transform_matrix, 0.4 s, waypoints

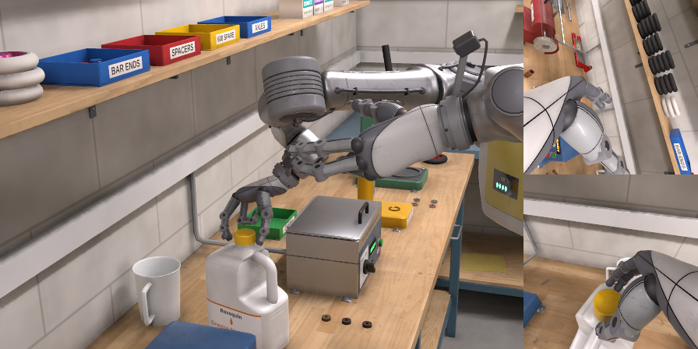R 486 -440 262, 38 32 -87, 65 -76 0, 61, tips 12 13 134, 26 90 136, 6 89 135, -11 43 72. L 576 102 632, 25 -97 -4, -87 -25 44, 104, tips 9 10 133, 26 -112 135, 6 -113 135, -11 -43 72. Camera 1002 866 853, -38 -87 -31, -91 41 -3
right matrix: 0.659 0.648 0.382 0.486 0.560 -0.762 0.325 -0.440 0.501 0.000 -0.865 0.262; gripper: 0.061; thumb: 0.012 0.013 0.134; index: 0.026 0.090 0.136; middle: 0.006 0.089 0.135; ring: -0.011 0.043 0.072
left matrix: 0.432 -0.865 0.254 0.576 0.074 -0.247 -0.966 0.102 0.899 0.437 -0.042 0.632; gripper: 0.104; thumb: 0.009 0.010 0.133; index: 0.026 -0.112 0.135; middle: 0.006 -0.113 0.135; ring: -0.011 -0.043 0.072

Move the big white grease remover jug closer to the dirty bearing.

right matrix: 0.664 0.640 0.387 0.486 0.554 -0.768 0.321 -0.440 0.503 0.001 -0.865 0.262; gripper: 0.043; thumb: 0.013 0.014 0.134; index: 0.026 0.074 0.136; middle: 0.006 0.073 0.135; ring: -0.010 0.043 0.071
left matrix: 0.431 -0.866 0.254 0.575 0.074 -0.247 -0.966 0.102 0.899 0.435 -0.043 0.632; index: 0.025 -0.112 0.135; ring: -0.011 -0.043 0.071
